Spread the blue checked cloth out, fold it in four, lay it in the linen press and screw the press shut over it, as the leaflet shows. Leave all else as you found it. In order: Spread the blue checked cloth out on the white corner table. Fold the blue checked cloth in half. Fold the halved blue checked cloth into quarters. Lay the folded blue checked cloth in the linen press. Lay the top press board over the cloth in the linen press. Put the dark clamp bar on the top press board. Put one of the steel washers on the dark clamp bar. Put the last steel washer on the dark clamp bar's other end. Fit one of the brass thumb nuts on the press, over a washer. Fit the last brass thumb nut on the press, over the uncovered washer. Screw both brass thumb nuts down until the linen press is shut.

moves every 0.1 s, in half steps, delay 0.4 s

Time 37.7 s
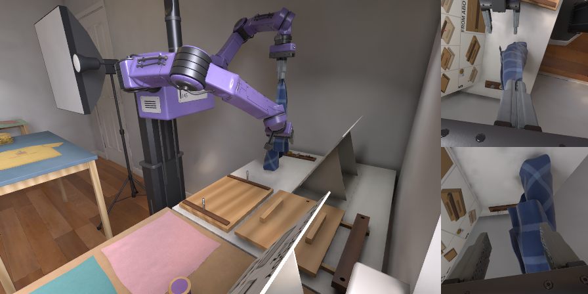C518 R566567471537562569412500547070e482494394 L565504491500600500420500560002e533442569

hold
hold
hold
R514502511500500500460
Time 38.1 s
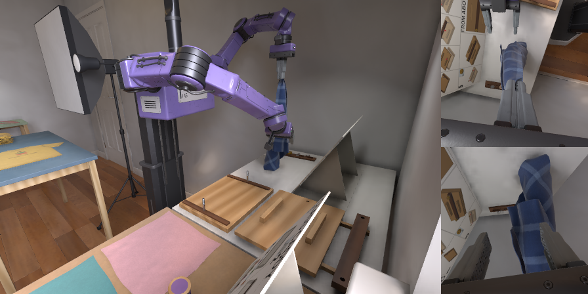C518 R566567471537562569412500547070e482494394 L565504491500600500420500560002e533442569

R526506522500502500460
R532510532500502500464
R531510534
R527508535500502500500
R521508532
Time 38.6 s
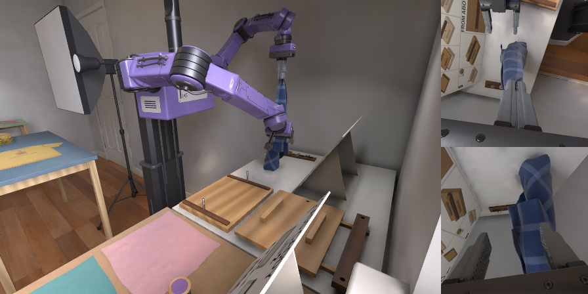C518 R567568472537562569412500547046e484495396 L565504491500600500420500560002e533442569

R514508528
R512506521
R507502514
hold
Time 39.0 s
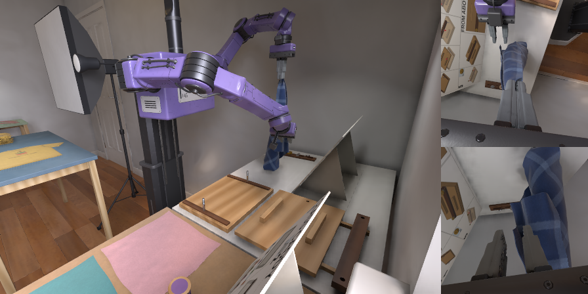C518 R573569478538562569412500548026e488498402 L565504491500600500420500560002e533442569

hold
hold
hold
hold
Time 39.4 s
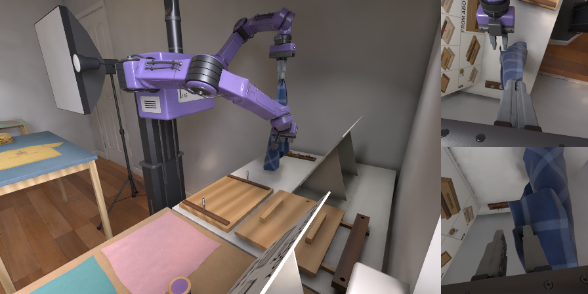C518 R575570482538562569412500548026e490499405 L565504491500600500420500560002e533442569

hold
hold
hold
hold
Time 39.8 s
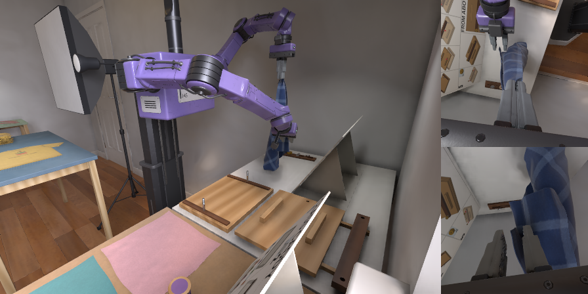C518 R575570482538562569413500548026e490499405 L565504491500600500420500560002e533442569

hold
hold
hold
R503504503500500500488
R506508508
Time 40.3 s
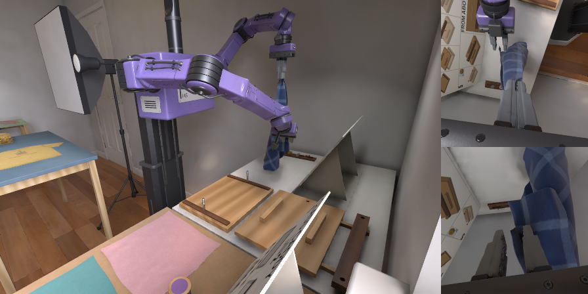C518 R575570482538562569413500548026e490499405 L565504491500600500420500560002e533442569

hold
hold
hold
R500500500
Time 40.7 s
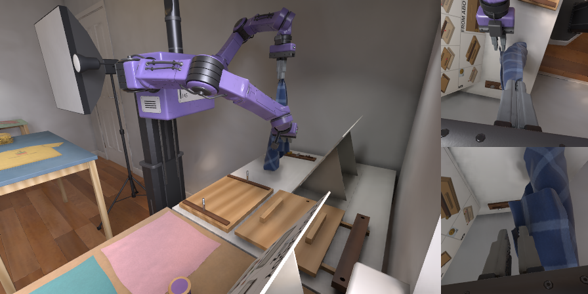C518 R575571483538562569413500548014e490499406 L565504491500600500420500560002e533442569

hold
hold
hold
R500500500500500500486
hold
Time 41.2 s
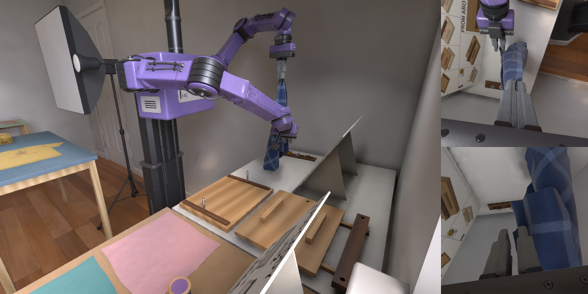C518 R576571483538562569413500548014e491500406 L565504491500600500420500560002e533442569

hold
hold
hold
hold
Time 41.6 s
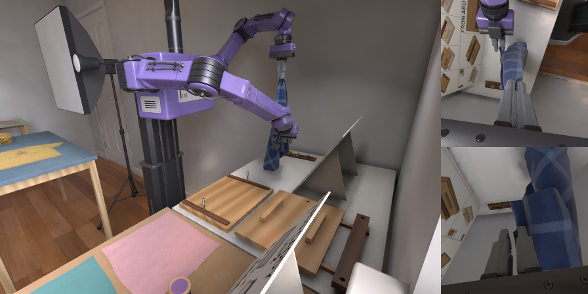C518 R576571483538562569413500548002e491500406 L565504491500600500420500560002e533442569

R499496498498500501500 L504500501500508500500
R498488491493502503500 L512504503500524500500
R498478483488502506500 L522506503500542500500
R498470475486504509500 L530510505500558500500e531532507
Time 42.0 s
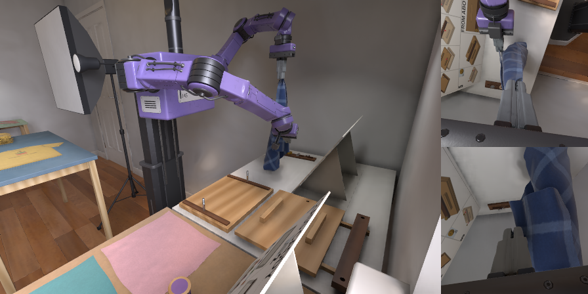C518 R576572483538562569413500548002e491500406 L565504491500600500420500560002e533442569

R499468471483504510500 L534510504500566498500e536536506
R497466470483504510500 L534512506500570498500e536538506
R497464470483504510500 L534510504500570500500e532534505
R495464470483504510500 L534510504500570500500e528534502
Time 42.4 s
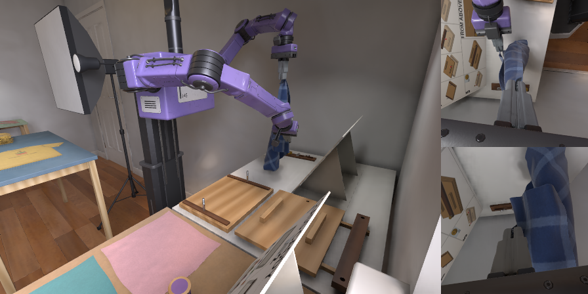C518 R575568480537567564413500550002e491492407 L569505492500600500436500577002e537445569

R497466470483502510500 L536510504500570500500e527532500
R497466470483502510500 L536512504500570500500e525532500
R497464470483504510500 L536510504500570500500e525532498
R497464470481504510500 L536512504500570500500
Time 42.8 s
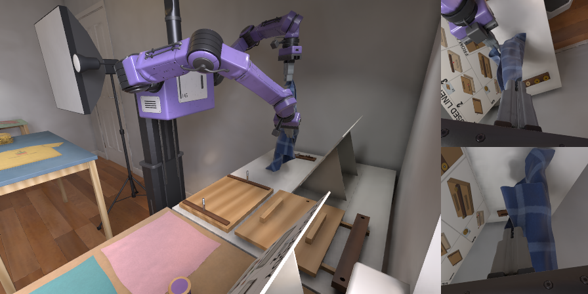C518 R575562475534576555415500552002e491480410 L575507493500600500477500597002e543452570

R497464470483504512500 L536510504498570500500
R497464470483504512500 L536512504499570498500
R495464468483504512500 L536512504500570498500
R497462467483504510500 L536512504500570498500e520530494
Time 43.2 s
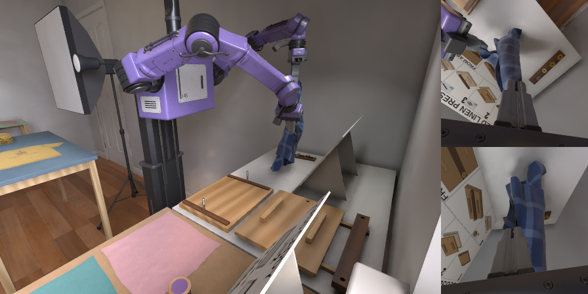C518 R574555469530584546416500554002e489471414 L582510493500600500522500598002e547458570

R497462469483502510500 L536510504500570500500e520532494
R497464469483504510500 L538512505500570500500
R495464468483504512500 L538512505500570500500
R495462468483504512500 L538512505500570498500
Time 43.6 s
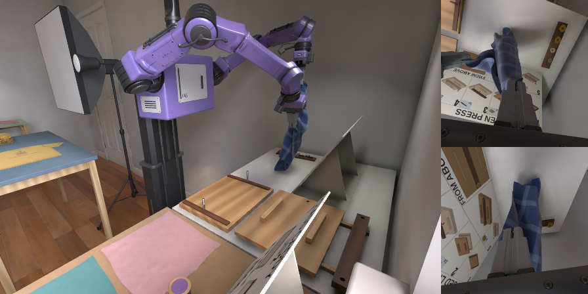C518 R574548463524590536417500556002e488465418 L589512494500600500563500578002e551463569

R496460466485504511500 L540512505500570498500
R496458464485504511500 L542514504500570500500e515530487
R494456462485504513500 L544514504500570500500
R495454460483504512500 L546514505500570500500
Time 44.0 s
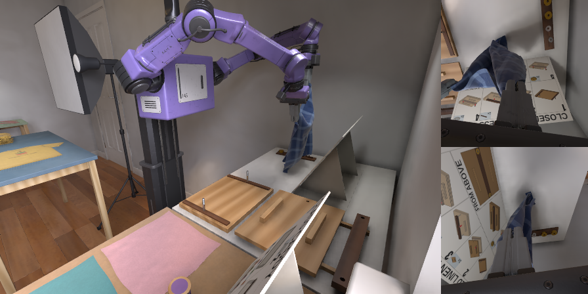C518 R573541457518595525419500558002e487461421 L596514495500600500590500543002e554468567

R495454460483504512500 L548514507499570498500
R494454462483504512500 L548514507499572498500
R494454462485504513500 L546514506500570498500
R496456462485504511500 L544514504500568500500e514526475
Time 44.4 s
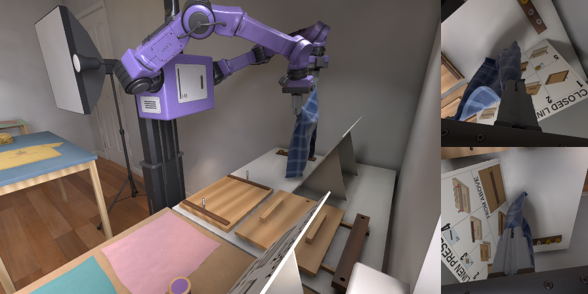C518 R572533450511598515420500560002e486459424 L605517496499600500600501499002e557473564

R496462466488502509500 L538512503500558500500e514528476
R498472475490502508500 L528510502500544500500e507520485
R497484487 L516506504500526498500
L506502501
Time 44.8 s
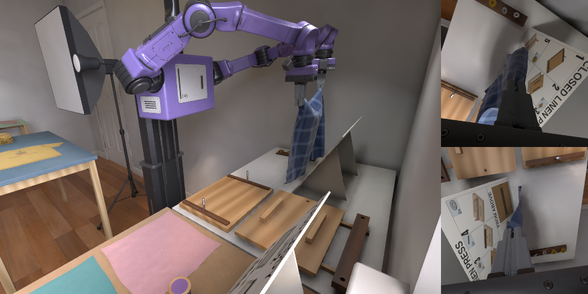C518 R571525443504600505422500562002e487458427 L613519497500600500589500455002e559477560

hold
hold
R500500498
L500498500500502500500
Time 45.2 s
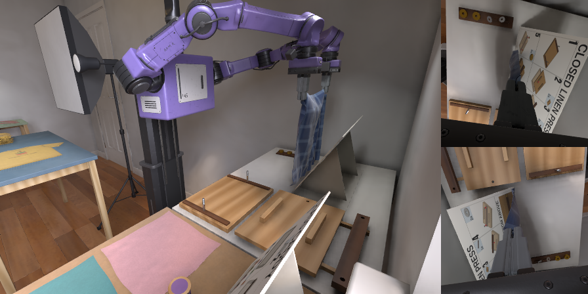C518 R571521440500600500422500563002e488459429 L617521498500600500578500438002e560480558

hold
hold
hold
hold
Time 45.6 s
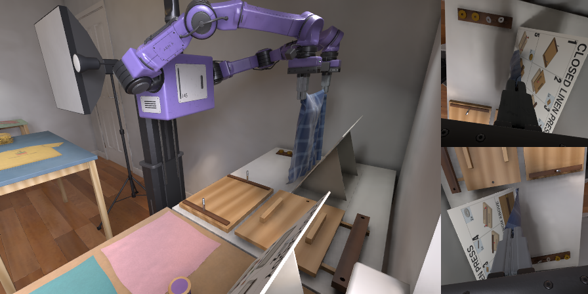C518 R571521439500600500422500563002e488459429 L617521498500600500578500437002e560479558

hold
hold
hold
hold
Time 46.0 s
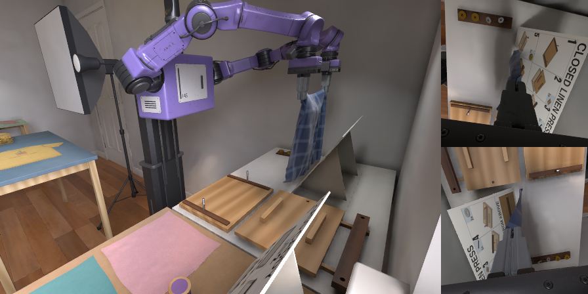C518 R571521440500600500422500563002e488459429 L617521498500600500578500437002e560479558

hold
hold
hold
hold
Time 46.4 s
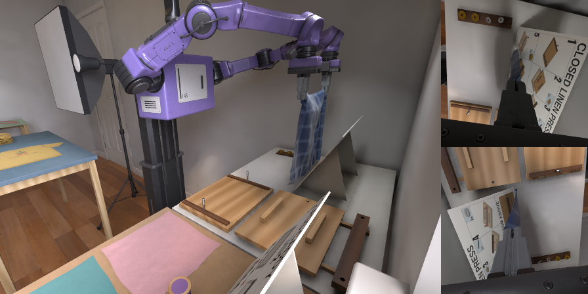C518 R571521440500600500422500563002e488459429 L617521498500600500578500437002e560479558

L500500500
hold
hold
hold
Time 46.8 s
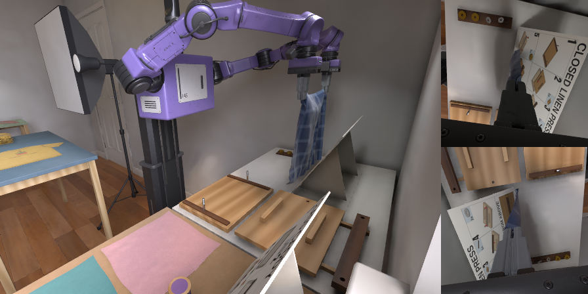C518 R571521440500600500422500563002e488459429 L617521498500600500578500437002e560479558

hold
hold
hold
hold
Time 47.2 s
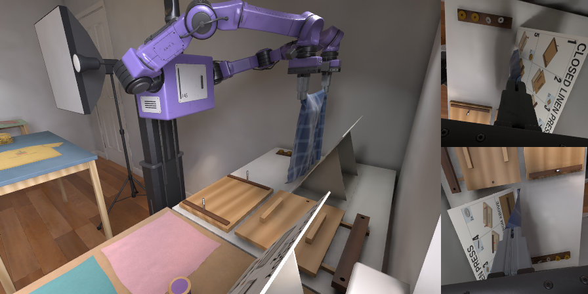C518 R571521440500600500422500563002e488459429 L618521498500600500578500437002e560479558

hold
hold
hold
hold
